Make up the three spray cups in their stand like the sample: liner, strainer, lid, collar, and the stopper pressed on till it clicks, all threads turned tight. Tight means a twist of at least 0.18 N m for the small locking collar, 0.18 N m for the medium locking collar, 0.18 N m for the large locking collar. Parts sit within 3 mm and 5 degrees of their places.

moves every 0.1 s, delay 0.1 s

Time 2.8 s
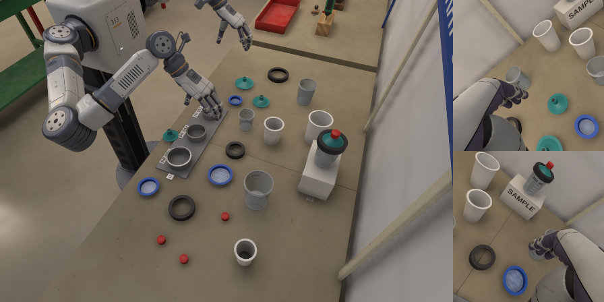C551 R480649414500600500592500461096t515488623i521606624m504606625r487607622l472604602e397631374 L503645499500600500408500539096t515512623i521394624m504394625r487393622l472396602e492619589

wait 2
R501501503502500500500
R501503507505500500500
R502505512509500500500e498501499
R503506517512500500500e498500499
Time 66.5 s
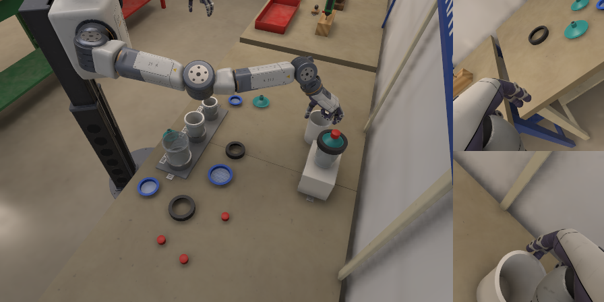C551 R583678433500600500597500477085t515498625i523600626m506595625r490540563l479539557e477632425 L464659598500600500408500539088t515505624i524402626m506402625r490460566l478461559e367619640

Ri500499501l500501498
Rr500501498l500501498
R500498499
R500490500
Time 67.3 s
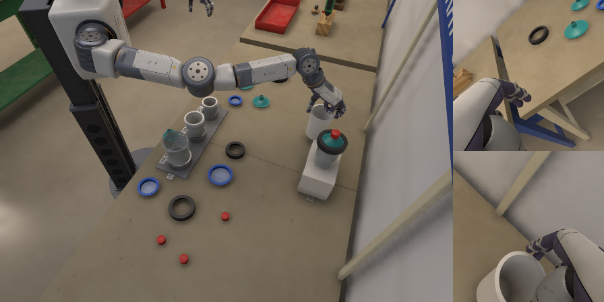C551 R583665433500600500597500477083t515498625i523599626m506593625r490542559l478541554e478626425 L464659598500600500408500539088t515505624i524402626m506402625r490460566l478461559e367619640

R499447500
R499447500
R500450501
R500459501
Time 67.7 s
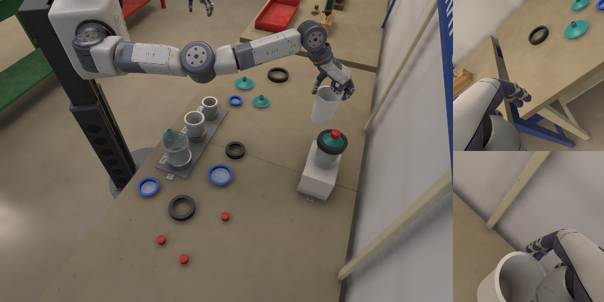C551 R583645432500600500597500477083t515498625i523599626m506593625r490542559l478541554e479614429 L464659598500600500408500539088t515505624i524402626m506402625r490460566l478461559e367619640

R500469501
R500483500t499505501
R500493500
hold
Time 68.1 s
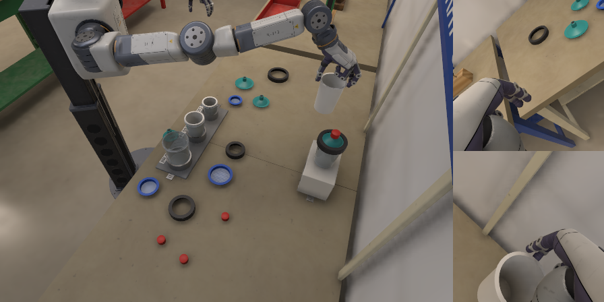C551 R583636433500600500597500477082t515499625i523599626m506592625r490542559l478541554e479607434 L464659598500600500408500539088t515505624i524402626m506402625r490460566l478461559e367619640

hold
hold
R500498501 L500498500
R500492501e500492499 L500493500e501492500
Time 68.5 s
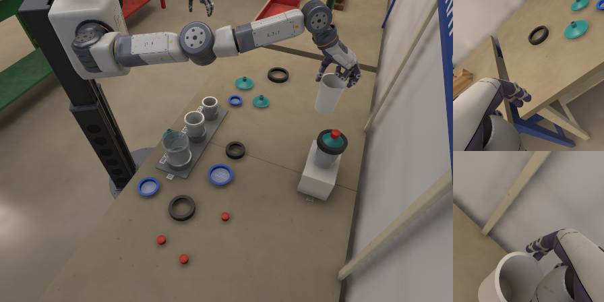C551 R583636433500600500597500477082t515499625i523599626m506592625r490542559l478541554e479607434 L464658598500600500408500539088t515505624i524402626m506402625r490460566l478461559e367619640

R500484500e500483498 L500485500e500484500
R500477499e500476500 L500477500e500477500
R500472499e500470506 L499471500e501476500
R500471500e500469507 L499470500e501475500
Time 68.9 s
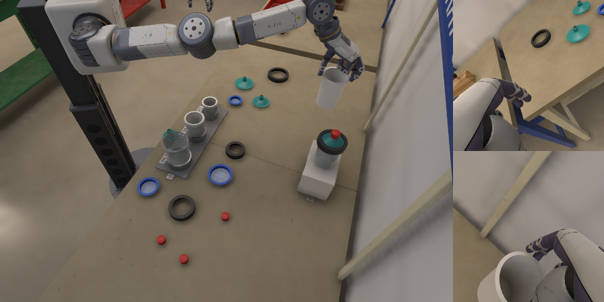C551 R583628432500600500597500477081t515499625i523599626m506592625r490542559l478541554e479598435 L464650598500600500408500539088t515505624i524402626m506402625r490460566l478461559e367612640

R500473501e500472503 L500474500e501475500
R500475500e500475500 L501475500e501475500
R500475499e500475500 L501475500e501475500
R500476499e500476500 L500476500e500476500
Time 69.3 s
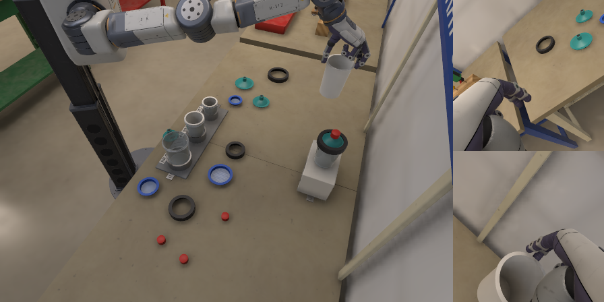C551 R583617433500600500597500477081t515500625i523599626m506592625r490542559l478541554e479587436 L465640598500600500408500539088t515505624i524402626m506402625r490460566l478461559e368602640

R500480500t499502500e500481495 L499480500e499476500
R500487501e500489492 L499488500e499480500
R500496500e500496495
Rt500503500
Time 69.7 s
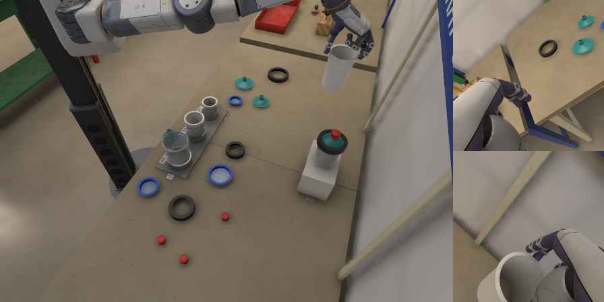C551 R583612433500600500597500477082t514499625i523599626m506592625r490542559l478541554e479582434 L464634598500600500408500539088t515505624i524402626m506402625r490460566l478461559e367594640

hold
hold
hold
Rm500496500
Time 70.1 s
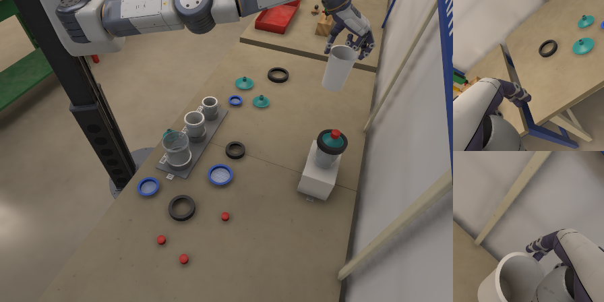C551 R583612433500600500597500477081t514499625i523599626m506592625r490542559l478541554e479582434 L464634598500600500408500539088t515505624i524402626m506402625r490460566l478461559e367595640

B500500495
B500500486
B500500475
B500500465
